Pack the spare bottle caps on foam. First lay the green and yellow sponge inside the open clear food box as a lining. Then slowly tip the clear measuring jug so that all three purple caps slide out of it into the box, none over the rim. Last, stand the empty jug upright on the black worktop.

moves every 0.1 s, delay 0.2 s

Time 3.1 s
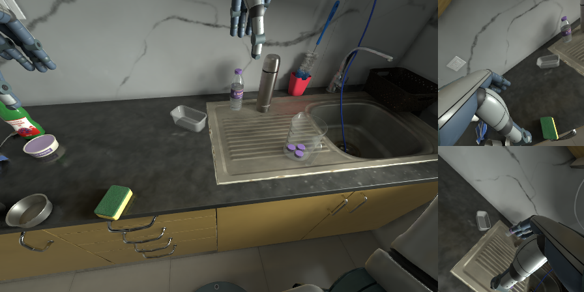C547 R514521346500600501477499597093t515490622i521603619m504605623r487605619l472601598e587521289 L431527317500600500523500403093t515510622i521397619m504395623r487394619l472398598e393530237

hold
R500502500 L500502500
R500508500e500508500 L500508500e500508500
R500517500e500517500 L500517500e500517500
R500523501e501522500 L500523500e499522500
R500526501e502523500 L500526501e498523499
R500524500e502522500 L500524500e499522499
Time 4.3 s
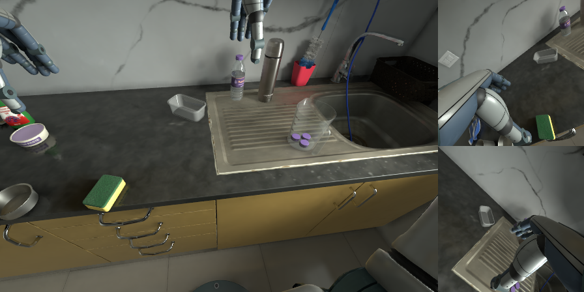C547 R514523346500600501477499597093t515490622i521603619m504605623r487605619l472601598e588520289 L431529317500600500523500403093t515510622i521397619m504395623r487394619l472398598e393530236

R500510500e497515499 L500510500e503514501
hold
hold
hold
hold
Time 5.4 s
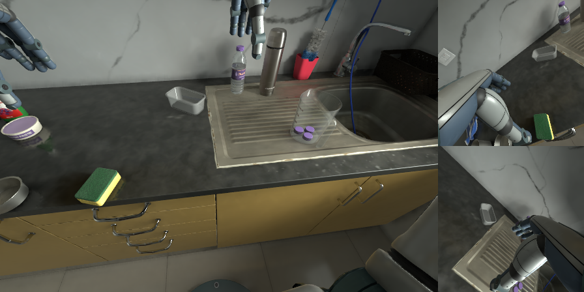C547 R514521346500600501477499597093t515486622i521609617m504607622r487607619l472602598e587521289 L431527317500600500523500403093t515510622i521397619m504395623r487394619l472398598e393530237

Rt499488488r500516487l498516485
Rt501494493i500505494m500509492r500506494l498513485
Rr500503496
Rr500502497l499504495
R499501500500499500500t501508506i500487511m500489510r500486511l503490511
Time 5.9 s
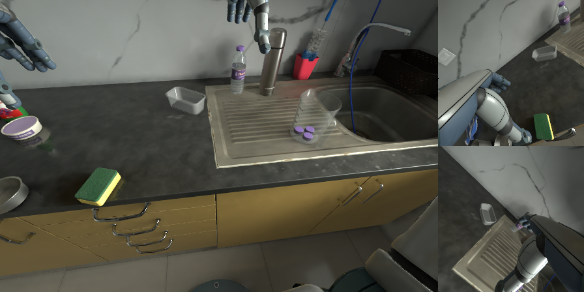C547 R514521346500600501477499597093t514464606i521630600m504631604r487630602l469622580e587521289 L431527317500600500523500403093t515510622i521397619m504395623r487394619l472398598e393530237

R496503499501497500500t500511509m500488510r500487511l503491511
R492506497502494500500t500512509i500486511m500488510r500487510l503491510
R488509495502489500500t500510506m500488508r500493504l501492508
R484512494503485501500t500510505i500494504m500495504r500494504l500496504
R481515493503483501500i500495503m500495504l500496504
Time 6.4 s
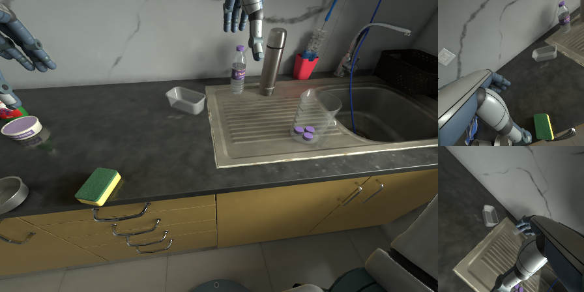C547 R511523345500600503470497595093t515474614i521616611m504619614r487618612l471614589e587522290 L431527317500600500523500403093t515510622i521397619m504395623r487394619l472398598e393530237

R479516492504482501500t500508504i500495502m500499500r500497502 L500500500
R479516492504482501500t500494496i500498501m500498501e504515512
R479516492504482501500t500498499
R479516493503482501500t500499499m500499501
R479516493503482501500
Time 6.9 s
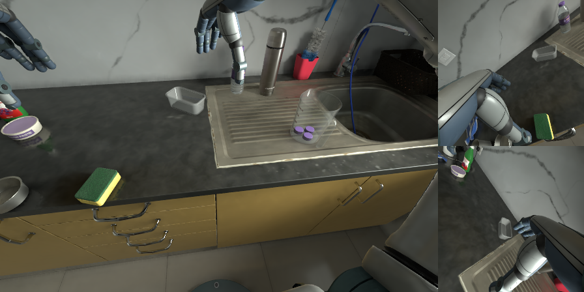C547 R501531341497600509441491580093t515481618i521610615m504613618r487613615l472609594e590528294 L431527317500600500523500403093t515510622i521397619m504395623r487394619l472398598e393530237

R479516492504482502500t500509502i500495502m500497501
R479516492504482502500t500500499i500501500m500499500
R480516493504482501500t500499500i500501500m500501500
R480515493504482501500m500501500e496514513
R479515493503482501500t500499500m500501500
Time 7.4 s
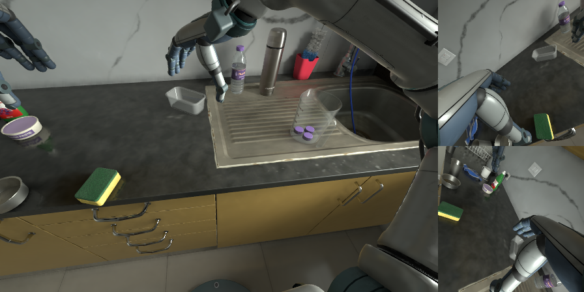C547 R489540337491599514418485554093t515485618i521609616m504611619r487612615l472608594e590534300 L431527317500600500523500403093t515510622i521397619m504395623r487394619l472398598e393530237

R479516493503482501500
R479516493504482501500
R480516492504482501500
R479516492504481501500
R479516493504482501500e487515514
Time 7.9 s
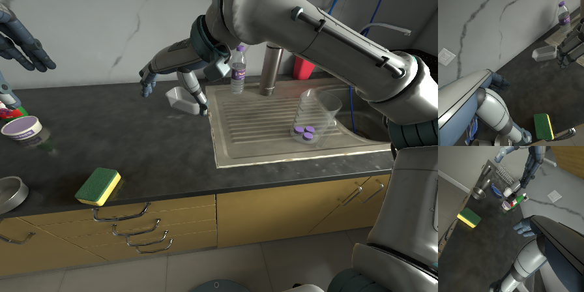C547 R477548333484597518404481522093t515483618i521610615m504612619r487612615l472608594e587541306 L431527317500600500523500403093t515510622i521397619m504395623r487394619l472398598e393530237

R479516493503482501500e485516515
R480516493503482501500
R480516493504482501500
R480516493504482501500
R479516494504482501500
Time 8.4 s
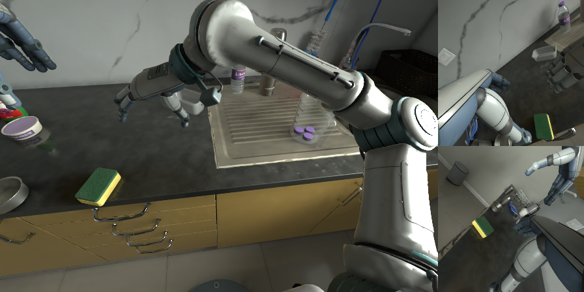C547 R466557329477596518403479487093t515483618i521610615m504612619r487612615l472608594e580548313 L431527317500600500523500403093t515510622i521397619m504395623r487394619l472398598e393530237

R479516493504481501500
R479516493504482501500e475517511
R479516493504482500500
R479516493504482501500
R479516494503482501500
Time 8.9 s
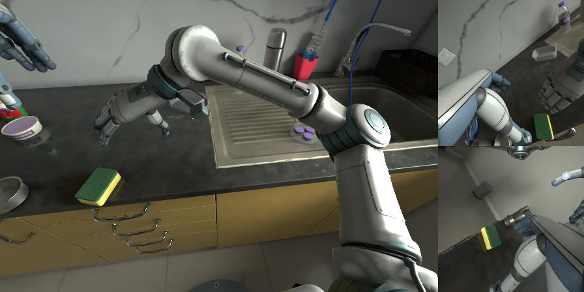C547 R454566325470594516414480453093t515483618i521610615m504612619r487612615l472608594e569556319 L431527317500600500523500403093t515510622i521397619m504395623r487394619l472398598e393530237

R480515494504482501500
R479515493504482501500
R479516493504482501500
R479516493504482501500e466512501
R479515494504482501500
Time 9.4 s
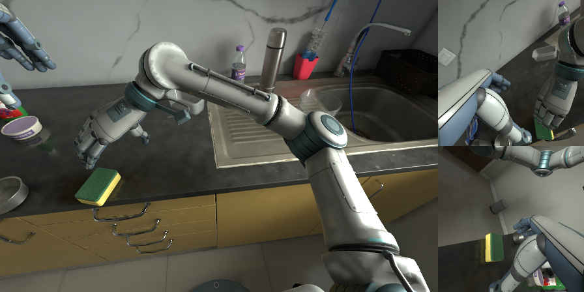C547 R442574321464593511435484425093t515483618i521610615m504612619r487612615l472608594e554562322 L431527317500600500523500403093t515510622i521397619m504395623r487394619l472398598e393530237

R479516494504482500500
R479516494504483500500
R480515494504483501500
R482514494504484501500
R485511495503487501500
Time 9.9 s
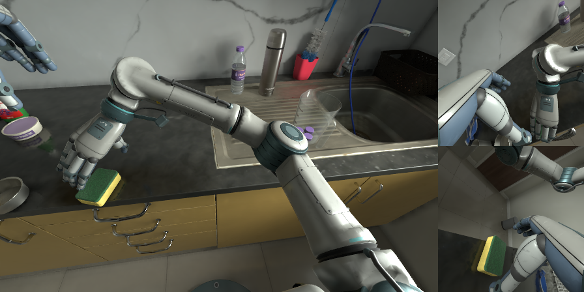C547 R431583317460592505465490407093t515483618i521610615m504612619r487612615l472608594e536567321 L431528317500600500523500403093t515510622i521397619m504395623r487394619l472398598e393531237

R489507497502491500500
R494504498501495500500
hold
hold
R500500501
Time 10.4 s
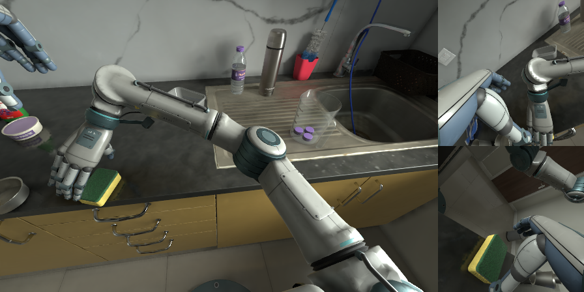C547 R425588315459591501483493402093t515483618i521610615m504612619r487612615l472608594e524568316 L431528317500600500523500403093t515510622i521397619m504395623r487394619l472398598e393531237

hold
hold
R499505500t500501501i500499501m500499501r500499501l500498501
R498512501e498508500
R498519502r500499501e498514500
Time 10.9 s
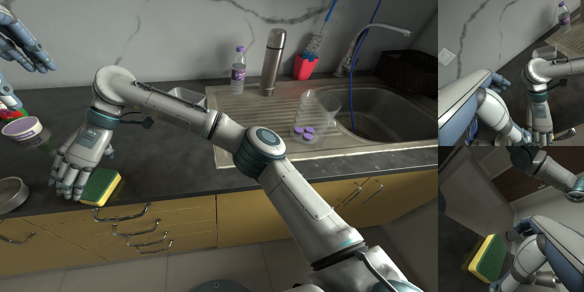C547 R425588315459591501482493402093t515483618i521610615m504612619r487612615l472608594e524568316 L431528317500600500523500403093t515510622i521397619m504395623r487394619l472398598e393531237

R498524502t500501500i500499500m500499500
R498524501
R499520500
R500514500
R501510500
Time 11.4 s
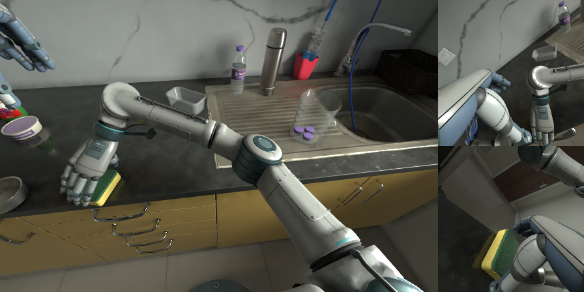C547 R424599315459591501482493402093t515485619i521609616m504610620r488611616l472606595e523573316 L431527317500600500523500403093t515510622i521397619m504395623r487394619l472398598e393530237

hold
R500501500
hold
hold
Rt500511503i500489505m500488503r500487503l500491506
hold
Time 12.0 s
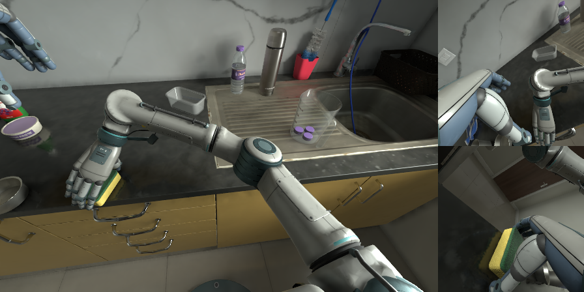C547 R424602315459591501482493402093t515485619i521609616m504610620r488611616l472606595e524576317 L431527317500600500523500403093t515510622i521397619m504395623r487394619l472398598e393530237

Ri500489504r500490502l500491506
Rt500505501i500492502m500493501r500493501l501495503
Ri500497501
Rt500505500i500497501l500498501
Rt500506500r500498500
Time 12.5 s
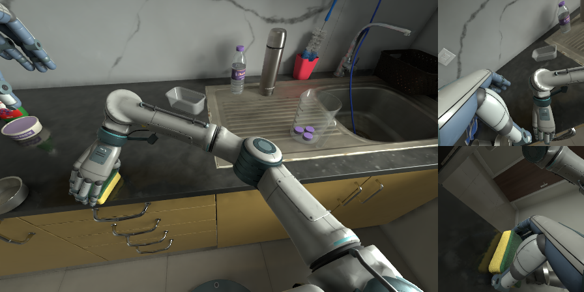C547 R424602315459591501482493402088t515494622i521597621m504597623r488598619l472596602e524576317 L431527317500600500523500403093t515510622i521397619m504395623r487394619l472398598e393530237

Rt500503500i500499500m500501500r500497500l500499501
Rt500506501i500498501m500498500r500495500l500497501
Rt500511501i500495501m500496500
Rt500514501i500493501m500495500
Rt500513501m500495500
Rt500514500i500492502m500493500r500495500l500497501
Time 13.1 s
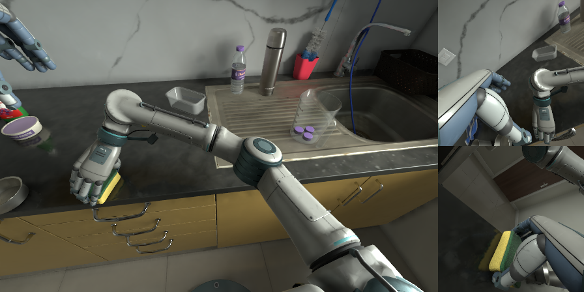C547 R424602315459591501482493402083t516498622i521596621m504596623r487594619l472592603e524576317 L431527317500600500523500403093t515510622i521397619m504395623r487394619l472398598e393530237

Rt499510500i500494502r500493500l500496502
Rt499506500i500496501r500493500
Rt499503500l501497501
Rt499502500i500499501m500497500
R500499501t499504500
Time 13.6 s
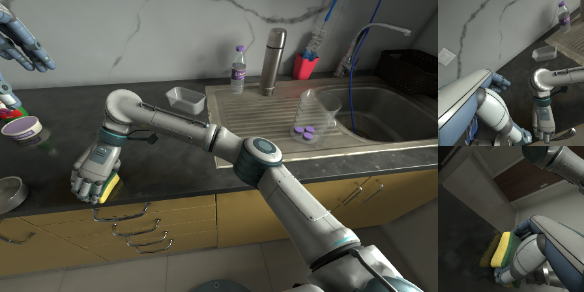C547 R424602315459591501482493402072t516505623i521591622m504591623r487590619l472588605e524576317 L431527317500600500523500403093t515510622i521397619m504395623r487394619l472398598e393530237

R500495501
R500489501
R502483505500503500500t500506500
R505480511500507500500
R509483519499511501500e515495506
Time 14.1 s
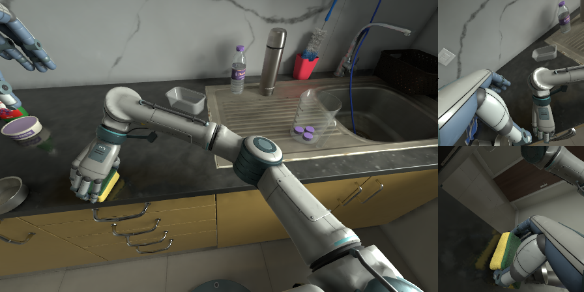C547 R424600316459591501482493402075t515502622i521592622m504591623r487588619l473586605e524574317 L431527317500600500523500403093t515510622i521397619m504395623r487394619l472398598e393530237

R512488525499514501500i500498501e520500507
R514493530498517501500r500497500
R515495531498518501500
R516496533498519501500t499506500m500497500
R515495531498519500500
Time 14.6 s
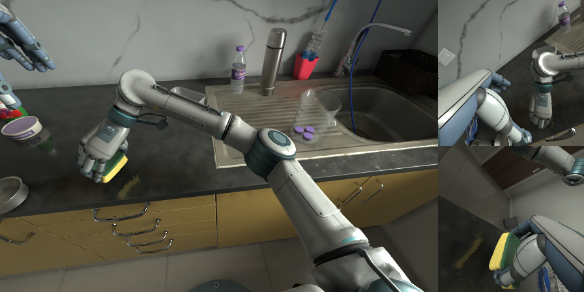C547 R429592327459591508462491408074t516502622i521592622m504591623r487588619l473586605e532572320 L431527317500600500523500403093t515510622i521397619m504395623r487394619l472398598e393530237

R514495531498519500500
R514496532499519501500e519500503
R515496533499519501500e519500502
R515496532498519501500e516497502
R515495532498519501500e515496501
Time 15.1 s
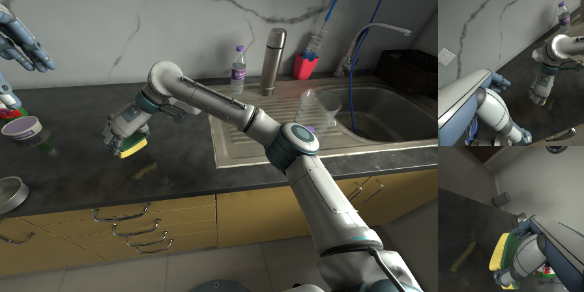C547 R437589345463591519432487428074t516502622i521591622m503591623r487587619l473586605e544570322 L431527317500600500523500403093t515510622i521397619m504395623r487394619l472398598e393530237

R514495532498519501500
R514495533499519501500
R515495533499519501500
R514496531498518501500
R514495533498519500500t500506500
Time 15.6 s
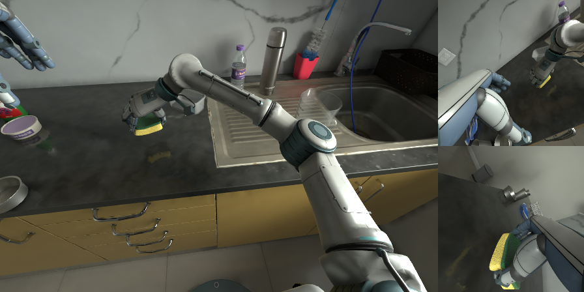C547 R445586363470591528411484458074t516502622i521591622m503591623r487587619l473586605e552567323 L431527317500600500523500403093t515510622i521397619m504395623r487394619l472398598e394530237

R514495532498519500500e504494499
R514495533499519501500
R514496533499518501500i500497501
R515496533499519500500
R514496532498519500500
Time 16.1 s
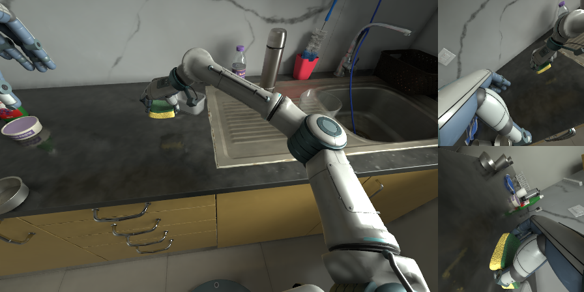C547 R453584381480592533402482492073t516503622i521591622m503591623r487587619l473586605e555564322 L431527317500600500523500403093t515510622i521397619m504395623r487394619l472398598e393530237

R513495533498519501500t499506500l500499500
R513495532499518501500m501497500
R514495532499518501500r500497500e487495499
R512495530499517501500e484496498
R510497526499515500500e481496498
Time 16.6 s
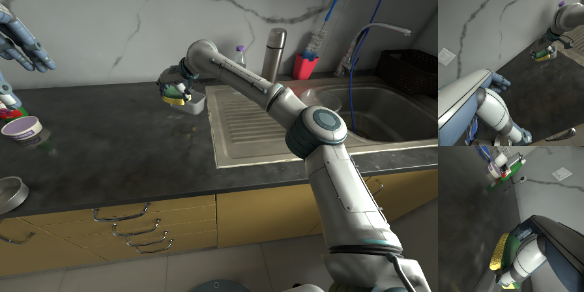C547 R461582400491593535406481527073t516503622i521590623m504590623r487587619l473585605e551558321 L431527317500600500523500403093t515510622i521397619m504395623r487394619l472398598e393530237

R507498518500511500500
R504498510500506500500
R502499505
hold
R500500500
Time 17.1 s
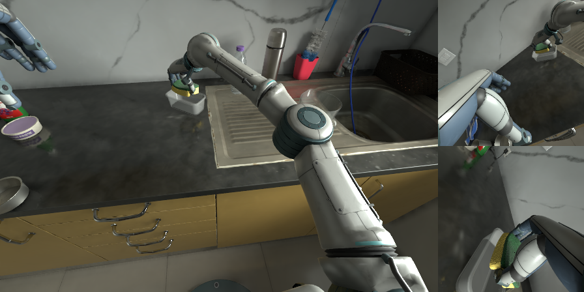C547 R466580411498594535415481548072t516503622i521590623m504590623r487586619l473585605e543557320 L431527317500600500523500403093t515510622i521397619m504395623r487394619l472398598e393530237

hold
R500500500501500499500
R499501500502500498500
R499502500503499496500
R498505500504498494500
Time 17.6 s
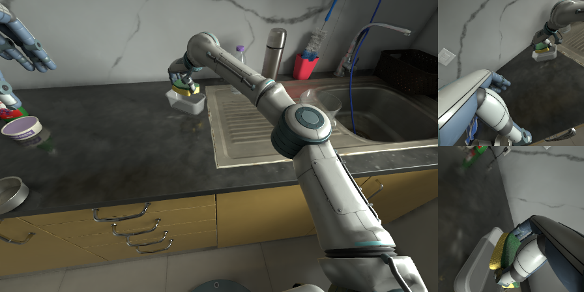C547 R466580412499593536415481548072t516503622i521590623m504590623r487586619l473585605e543557320 L431527317500600500523500403093t515510622i521397619m504395623r487394619l472398598e393530237

R498509499504498493500
R499513499503499495500
R500516500502500497500
R500518500501500499500
R500519500
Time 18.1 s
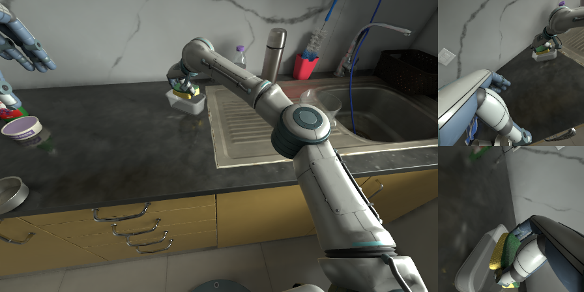C547 R466584412507591542412486545072t516503622i521590623m504590623r487586619l473585605e543557320 L431527317500600500523500403093t515510622i521397619m504395623r487394619l472398598e393530237

R501518500
R500518500
R500517500e503510502
R500516500
R500511500
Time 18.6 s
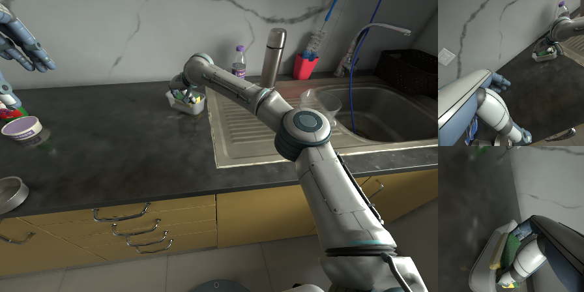C547 R466594412507590542412486545072t516503622i521590623m504590623r487586619l473585605e545560321 L431527317500600500523500403093t515510622i521397619m504395623r487394619l472398598e393530237

R500506500t500506500
R500504500
hold
Rm500497500
hold
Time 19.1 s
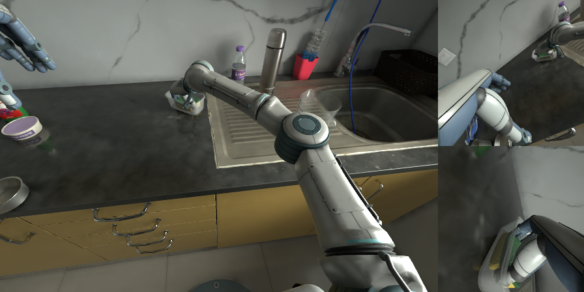C547 R466598412507590542412486545072t516503622i521590623m504590623r487586619l473585605e546563322 L431527317500600500523500403093t515510622i521397619m504395623r487394619l472398598e393530237

Rr500499500l500499501
Rt499499500i500504499m500503500r500505501l500504499
Rt499490499i500511497m500512499r500515501l499514494
Rt499486499i500514496m500516499r500518499l499517492
Rt499487498i500511496m500514498r501513499
Rt499491498i500508497m500507499r501507498
Rt500494498i501504498r500503499l500502498
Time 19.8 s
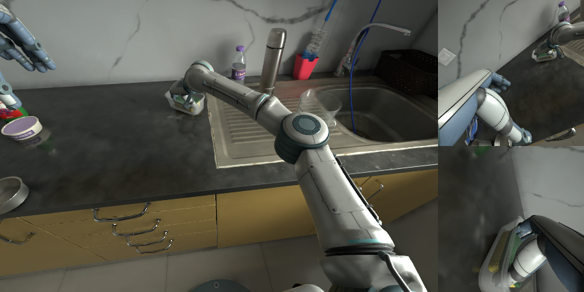C547 R466599412507591542412486545091t515494622i521601620m504601623r487600620l472597601e546563322 L431527317500600500523500403093t515510622i521397619m504395623r487394619l472398598e393530237

Rt500499500i501500500l500501499
Rt500502501i500498501
hold
hold
hold
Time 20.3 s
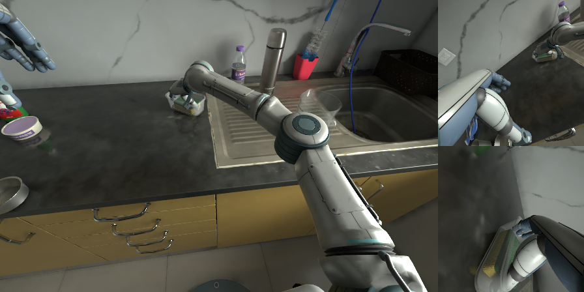C547 R466599412507590542412486545093t515486621i522607618m504608622r487607618l471603597e546563322 L431527317500600500523500403093t515510622i521397619m504395623r487394619l472398598e393530237

R500495500
R500488500
R500478500
R501470499
R505465496499500502500
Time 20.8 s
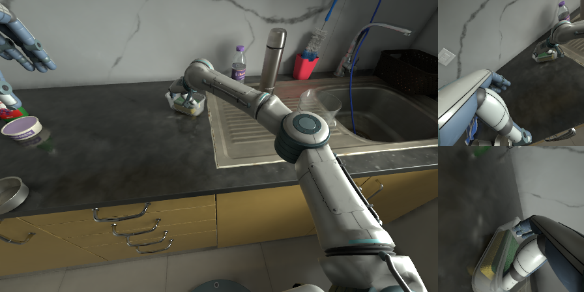C547 R466596412507590542412486545093t515488621i521606618m504608622r487607618l471603597e545561322 L431527317500600500523500403093t515510622i521397619m504395623r487394619l472398598e393530236

R510463491498501504500t500496497i500506496m500505497r500506497l500505496e516488498
R520466484497504507500t501491495i500509494m500509494r500508495l500509494
R529471477495506510500r500508495
R536476471494507512500t498494497i500504496r500505497
R538481468493508514500t500498498
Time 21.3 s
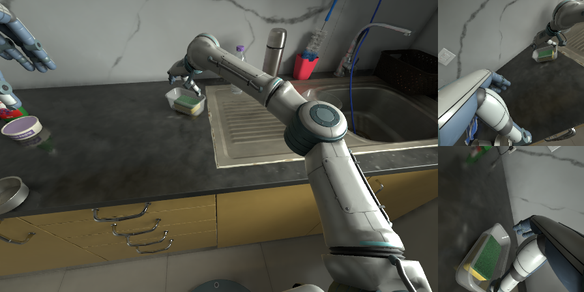C547 R470579408503592540414482548093t515484619i521611616m504612619r487612616l471608594e553554321 L431527317500600500523500403093t515510622i521397619m504395623r487394619l472398598e393530237

R540484467492509515500t500499499e559500482
R540485467492508515500e555505479
R540485467492508515500e551505475
R540485467492509516500e548507471
R540486466491509516500
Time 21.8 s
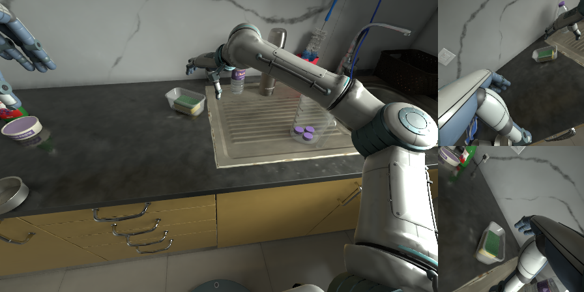C547 R490568391484594530429468562093t515479616i521615612m504617616r487617613l471612591e584552313 L431527317500600500523500403093t515510622i521397619m504395623r487394619l472398598e393530237

R540486466491508515500
R540486467492508515500
R541486467492508515500
R543488470492508515500
R546491474492508515500
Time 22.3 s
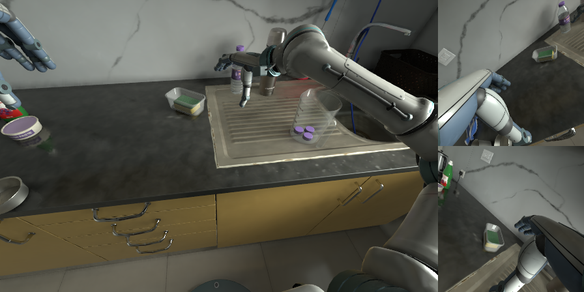C547 R511559373461589521451460577093t515479616i521615612m504617616r487617613l471612591e608557295 L431527317500600500523500403093t515510622i521397619m504395623r487394619l472398598e393530237

R551495480492508515500
R554499486493508514500
R556502491493507513500
R558503493493507513500
R559503493493507513500e506519464
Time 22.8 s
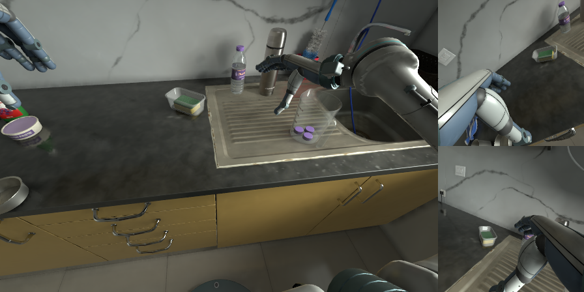C547 R536554361440578518475461588093t515479616i521615612m504617616r487617613l471612591e622569272 L431527317500600500523500403093t515510622i521397619m504395623r487394619l472398598e393530237

R558503493494507513500e503515466
R557503494494507513500e501514471
R557503494494507512500e499515478
R558503493493507513500e498514481
R556503493493507513500e498509483
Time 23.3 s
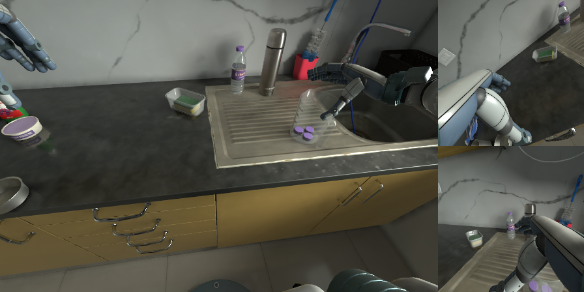C547 R567556357425563518496468595093t515479616i521615612m504617616r487617613l471612591e625579253 L431527317500600500523500403093t515510622i521397619m504395623r487394619l472398598e393530237

R555506494494507512500
R552509497494507512500
R543517504494507512500
R533526510494507511500
R522537517495507511500
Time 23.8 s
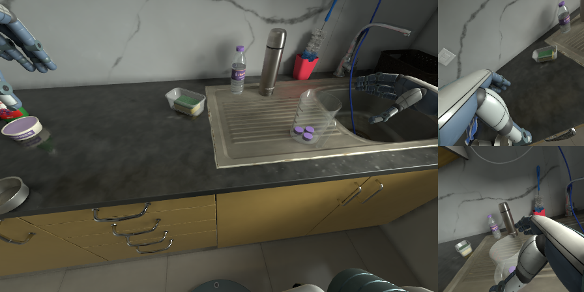C547 R598558354414546522515481597093t515479616i521615612m504617616r487617613l471612591e624585245 L431527317500600500523500403093t515510622i521397619m504395623r487394619l472398598e393531237

R514543522496506510500
R511544523496505509500
R509539521496505508500
R506529515497504506500
R503518509498503504500
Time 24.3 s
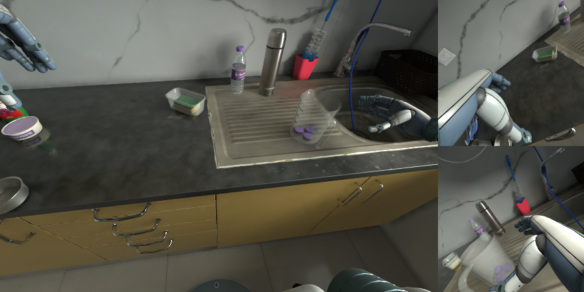C547 R610577364409531529528495596093t515479616i521615612m504617616r487617613l471612591e624587245 L431527317500600500523500403093t515510622i521397619m504395623r487394619l472398598e393530237

R501508504
hold
R500500500
hold
hold
R496502501
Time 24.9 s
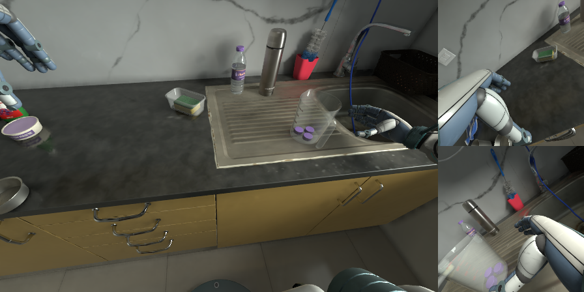C547 R611586369409526532533500594093t515479616i521615612m504617616r487617613l471612591e624588247 L431527317500600500523500403093t515510622i521397619m504395623r487394619l472398598e393530237

R491505503
R483509506500499500500
R477512508
R474512508500499500500
R474511507
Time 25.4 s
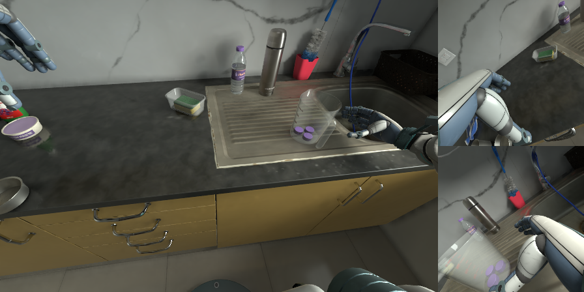C547 R606589370409526531532500595093t515479616i521615612m504617616r487617613l471612591e624588248 L431527317500600500523500403093t515510622i521397619m504395623r487394619l472398598e393530237

R477508505
R480504503
R481502502
R481501501
R482500501
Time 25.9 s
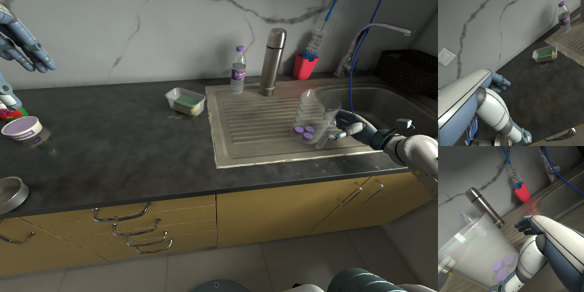C547 R593593373408526530531500595093t515479616i521615612m504617616r487617613l471612591e624587248 L431527317500600500523500403093t515510622i521397619m504395623r487394619l472398598e393530237

R482500501
R483501501
R484501501
R488501501
R492500501
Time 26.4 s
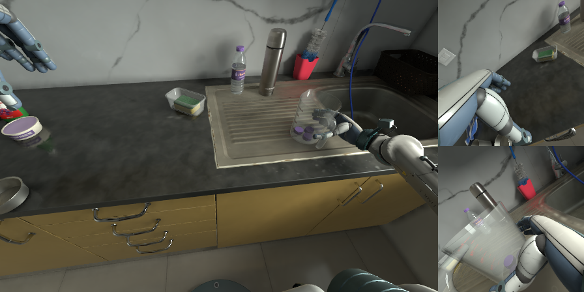C547 R584593373408526530531500595093t515479616i521615612m504617616r487617613l471612591e624586249 L431527317500600500523500403093t515510622i521397619m504395623r487394619l472398598e393530237

hold
R499500500
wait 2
Rt500503502i500496503m500496503r500494504l500496504
Rt500505503
Ri500500501m500496503r500494504l500495503
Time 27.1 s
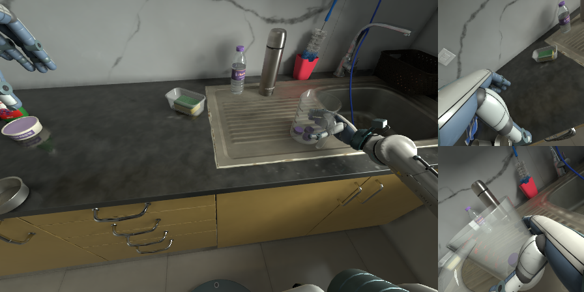C547 R581594374408526530531500595093t515479616i521615612m504617616r487617613l471612591e624585249 L431527317500600500523500403093t515510622i521397619m504395623r487394619l472398598e393530237

Rt501502501i500502498m500495503r500493504l500496503
Rt501497498m500495503r500493503l500496503
Ri500501499m500495503r500492502l500495503
Rm500495502r500498500l500495503
Rm500495501r500501500
